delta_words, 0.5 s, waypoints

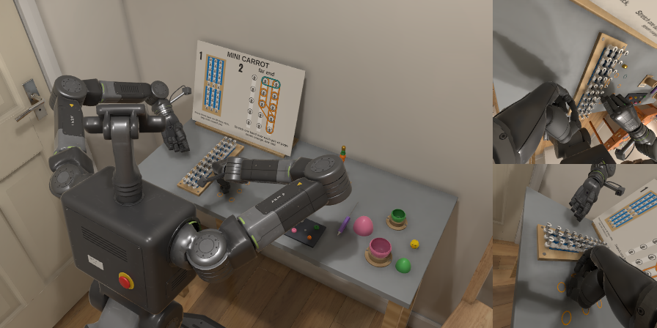R -142 1130 1100, -6 99 13, -39 -14 91, 4, tips 18 33 107, 18 61 107, 6 43 74, -10 40 66, -21 39 60. L -257 1057 1211, 41 5 -91, -10 -99 -10, 0, tips 17 -40 106, 19 -51 107, 6 -44 68, -10 -41 61, -22 -40 55. Base. Camera 1132, -4 69 73, 100 5 0

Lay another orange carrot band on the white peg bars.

R right 1 down 4 tipaway 0 close 4t500504500i500496501m500500500r500500500l500500500 L right 0 open 1t500499499i500501500m500500501r500501500l500500500
